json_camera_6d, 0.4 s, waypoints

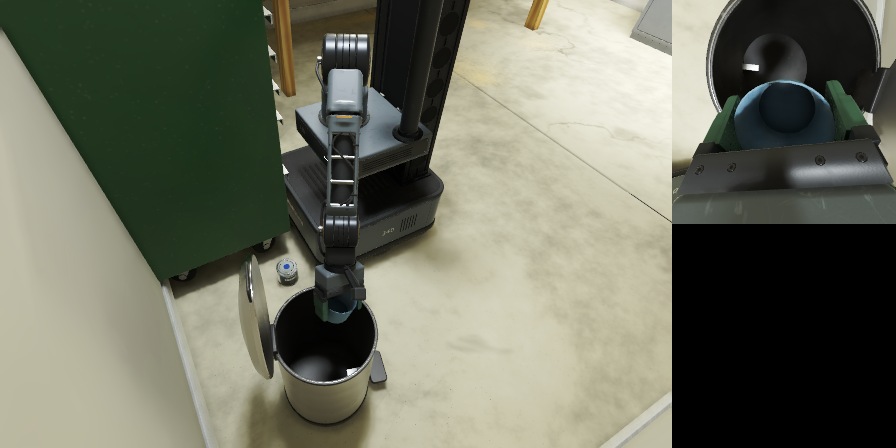R 6 185 875, -2 92 39, -85 19 -49, 79. Camera 1198, 1 -65 -76
{"arm": {"position": [0.006, 0.185, 0.875], "rotation": [0.523, 0.344, -0.779, -0.852, 0.186, -0.490], "gripper": 0.079}}

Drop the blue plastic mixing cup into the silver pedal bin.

{"arm": {"position": [-0.031, 0.237, 0.890], "rotation": [0.582, 0.340, -0.739, -0.812, 0.190, -0.552], "gripper": 0.077}}
